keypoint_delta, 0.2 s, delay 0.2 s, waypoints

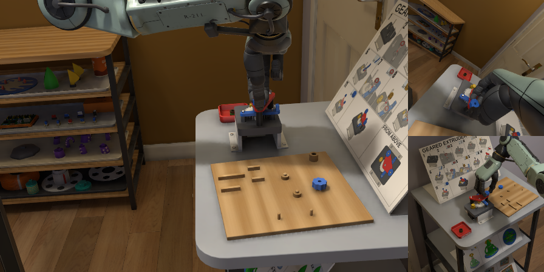R 87 359 864, 0 100 0, 11 0 99, 16, tips 19 39 148, 31 74 150, 8 74 149, -13 52 67. Camera 483, -3 45 89, 100 7 0

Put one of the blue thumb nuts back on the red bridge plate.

R499500500490501521511501478t506536485i496479492m499484493r500500500
